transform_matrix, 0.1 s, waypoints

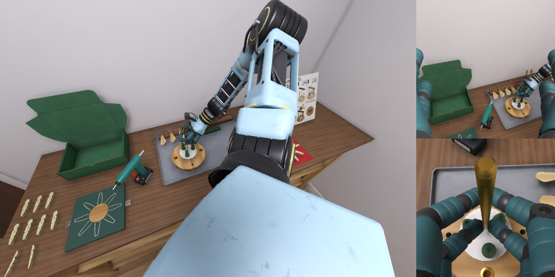R 384 -397 151, 50 53 -68, 73 -68 0, 0, tips 19 -7 130, 19 6 130, -19 9 131, -19 -9 131. L 349 135 685, 47 -88 -7, -88 -47 -1, 112, tips 19 66 131, 19 -66 131, -19 -66 131, -19 66 131. Base. Head -63 49. Camera 89 -70 654, 30 -58 -76, -89 -46 0
right matrix: 0.464 0.730 0.501 0.384 0.498 -0.683 0.534 -0.397 0.732 0.002 -0.681 0.151; gripper: 0.000; thumb: 0.019 -0.007 0.130; index: 0.019 0.006 0.130; middle: -0.019 0.009 0.131; ring: -0.019 -0.009 0.131
left matrix: 0.028 -0.880 0.474 0.349 -0.067 -0.475 -0.878 0.135 0.997 -0.007 -0.072 0.685; gripper: 0.112; thumb: 0.019 0.066 0.131; index: 0.019 -0.066 0.131; middle: -0.019 -0.066 0.131; ring: -0.019 0.066 0.131
base: 0.000 0.000 0.000
head: -1.091 0.858

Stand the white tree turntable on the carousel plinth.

right matrix: 0.464 0.730 0.501 0.384 0.499 -0.683 0.534 -0.397 0.732 0.002 -0.681 0.141; thumb: 0.019 -0.006 0.129; index: 0.019 0.004 0.129; middle: -0.019 0.004 0.129; ring: -0.019 -0.004 0.129
left matrix: 0.027 -0.880 0.474 0.349 -0.066 -0.475 -0.878 0.135 0.997 -0.008 -0.071 0.685
base: 0.001 0.000 0.001
head: -1.088 0.856
